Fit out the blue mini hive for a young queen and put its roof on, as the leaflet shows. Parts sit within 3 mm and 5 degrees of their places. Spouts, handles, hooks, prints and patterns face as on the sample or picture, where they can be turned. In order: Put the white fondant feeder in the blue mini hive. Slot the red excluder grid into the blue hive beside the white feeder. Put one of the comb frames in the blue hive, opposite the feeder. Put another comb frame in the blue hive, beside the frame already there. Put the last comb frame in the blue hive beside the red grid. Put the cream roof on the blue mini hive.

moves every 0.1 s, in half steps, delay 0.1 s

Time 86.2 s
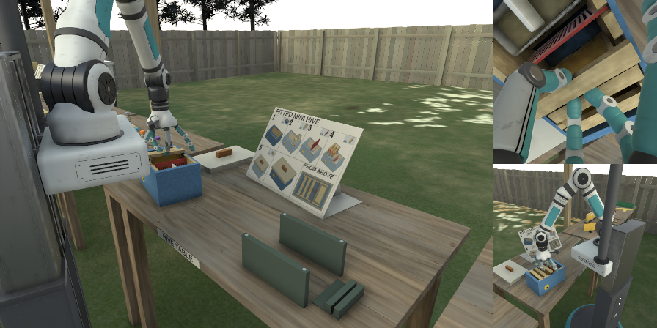C521 R424597527500600497449502586022t500481647i593469643m511514647r488515647l407469643e416451471

hold
hold
R500500498502502496500
R500502498505502494500
R498506498504502496500m499496498
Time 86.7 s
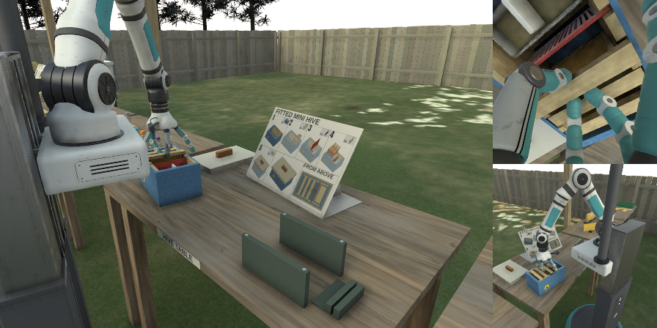C521 R424598527503600499450502586022t500481647i593469643m511514647r488515647l407469643e416451471

R500508498
R500510498
R500508498t500506498m499497499r501497499
R500504498t500502499m500499499r500499499
R500502498t500499500m501500500r500501500
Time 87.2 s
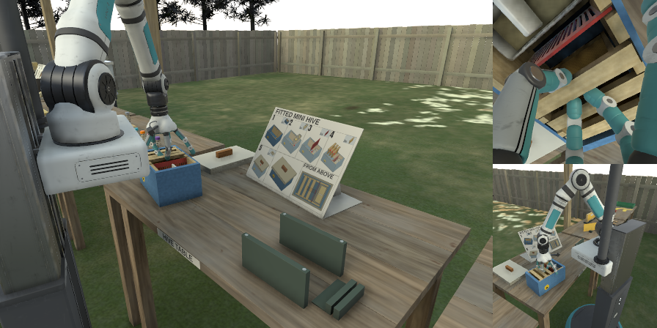C521 R424600527503600500450502587023t500481647i593469643m511515647r488516647l407469643e416452473

hold
Rt500499499m501501500r499501500
R500496496m501502500
R500492496t500499499m502503500r498502500
R500488496r499501500
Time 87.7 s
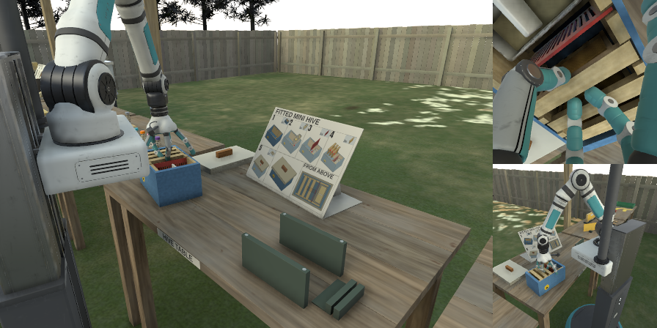C521 R424600527503600500450502587026t500479647i593469643m512516647r487517646l407469643e416451472

R500486498t500499500i507498496l493498496
Ri513496492l487496492
R500496498i515495490l487496491
Ri511497491l491497493
Ri507498494
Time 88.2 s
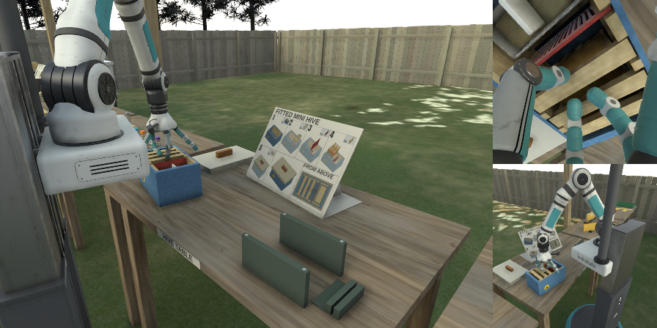C521 R424598527503600500450502587029t500478646i608465634m513518647r487517647l395466636e416451471

R500496498i505499496l495499496
R500482498
R502466500t500498500m501502500r499502500
R515454515t500495500m503504500r498504500l496498496
R529452539l497498496
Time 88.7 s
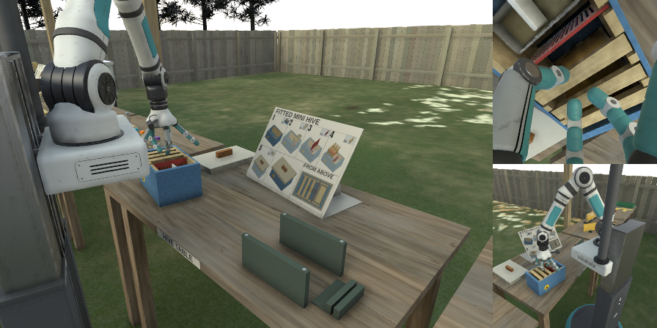C521 R425592529503600500450502587032t500476646i613464629m514519647r486519646l390465632e416448467

R543466562500498500500r498503500
R553484575500496500500l496499496
R561498582500494502500i500500499l498500498
R563502584500494502500
R563502584500494500500l498499498
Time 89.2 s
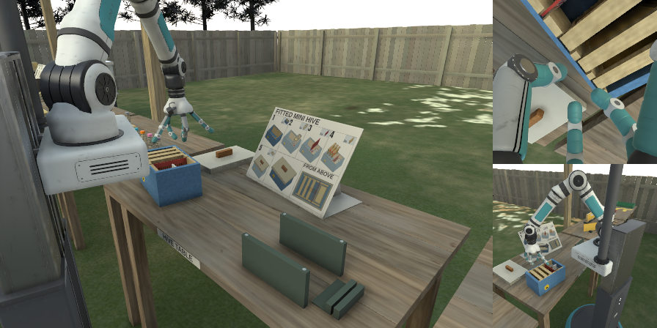C521 R439588549502600499447501585038t500473646i611464631m516522647r484522646l392465633e422456477

R561500584502494500500i504498496l498499498
R561500584502494500500i504498496l495498495
R561502584502494500500l496499496
R561502586502494500500i501500499
R561502586502496500500l497499498
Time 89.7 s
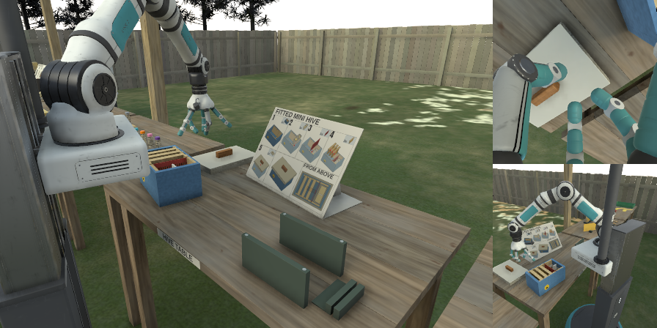C521 R456589573501600499442501581039t500473646i613463629m516522647r484522646l391465633e431471491

R559504584502496500500
R557512579502494500500l496499496
R550530569502494500500
R539550554502496500500
R523566532502496498500
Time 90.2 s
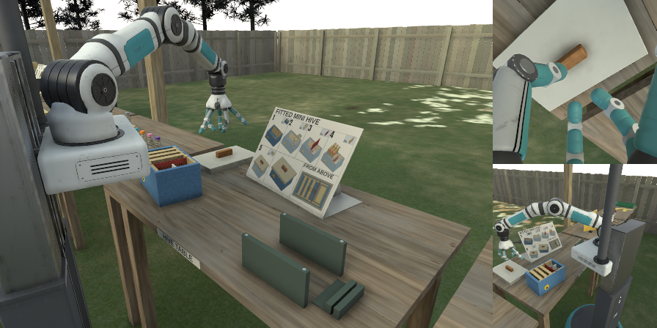C521 R471597594500600499438501579039t500473646i613463629m516522647r484522646l388464629e439498503

R509570513
R502558502
R500538498502500500500
R500518498
hold
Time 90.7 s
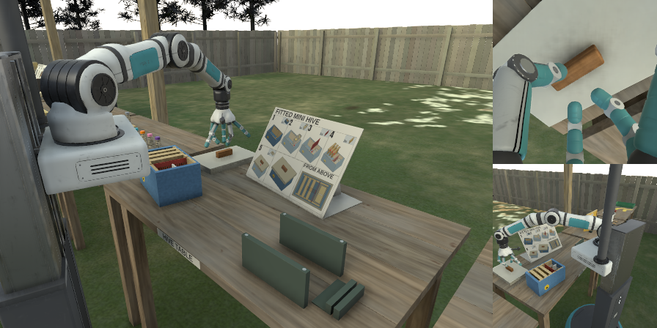C521 R472610596500600499437500578039t500473646i613463629m516522647r484522646l387464629e440510506

R498496498
hold
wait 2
R498496496
R496496496
hold
